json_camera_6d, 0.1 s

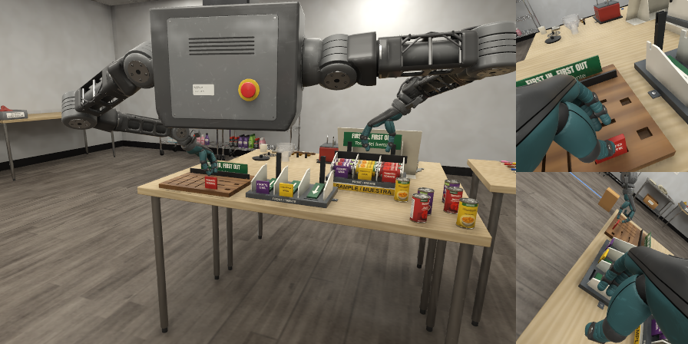R 406 -82 1160, -1 97 24, -94 -9 34, 49, tips 15 15 124, 21 79 126, 4 79 125, -13 79 122. L -195 -2 1429, 32 94 10, -38 22 -90, 22, tips 15 -28 125, 24 -65 126, 6 -65 126, -10 -40 66. Base. Camera 431, 0 -97 -24
{"right": {"position": [0.406, -0.082, 1.160], "rotation": [-0.351, 0.222, -0.910, -0.936, -0.089, 0.339], "gripper": 0.049, "thumb": [0.015, 0.015, 0.124], "index": [0.021, 0.079, 0.126], "middle": [0.004, 0.079, 0.125], "ring": [-0.013, 0.079, 0.122]}, "left": {"position": [-0.195, -0.002, 1.429], "rotation": [0.866, -0.252, -0.432, -0.383, 0.222, -0.897], "gripper": 0.022, "thumb": [0.015, -0.028, 0.125], "index": [0.024, -0.065, 0.126], "middle": [0.006, -0.065, 0.126], "ring": [-0.010, -0.040, 0.066]}, "base": [0.000, 0.000, 0.000]}

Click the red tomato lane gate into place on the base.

{"right": {"position": [0.406, -0.082, 1.160], "rotation": [-0.351, 0.222, -0.910, -0.937, -0.088, 0.339], "gripper": 0.049, "thumb": [0.015, 0.015, 0.124], "index": [0.021, 0.079, 0.126], "middle": [0.004, 0.079, 0.125], "ring": [-0.013, 0.079, 0.122]}, "left": {"position": [-0.197, -0.001, 1.428], "rotation": [0.867, -0.245, -0.435, -0.387, 0.221, -0.895], "gripper": 0.022, "thumb": [0.015, -0.028, 0.124], "index": [0.023, -0.066, 0.125], "middle": [0.006, -0.065, 0.125], "ring": [-0.010, -0.040, 0.066]}, "base": [0.000, 0.000, 0.000]}
